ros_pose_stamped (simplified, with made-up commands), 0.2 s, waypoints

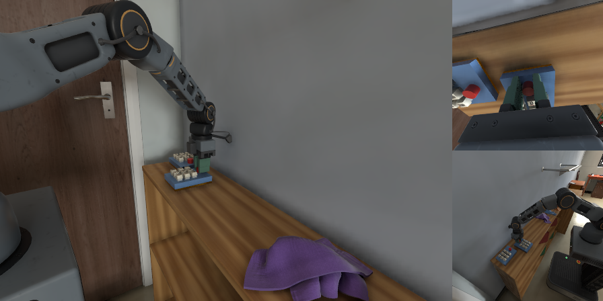R 587 219 44, 0 0 -100, -14 -99 0, 21. Base. Camera 164 -386 318, 64 72 -28, 75 -66 2
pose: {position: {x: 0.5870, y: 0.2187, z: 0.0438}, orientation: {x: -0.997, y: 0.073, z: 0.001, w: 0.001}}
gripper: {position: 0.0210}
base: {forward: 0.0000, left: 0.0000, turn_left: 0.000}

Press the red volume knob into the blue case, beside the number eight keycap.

pose: {position: {x: 0.5871, y: 0.2188, z: 0.0437}, orientation: {x: -0.997, y: 0.072, z: 0.001, w: 0.000}}
gripper: {position: 0.0360}
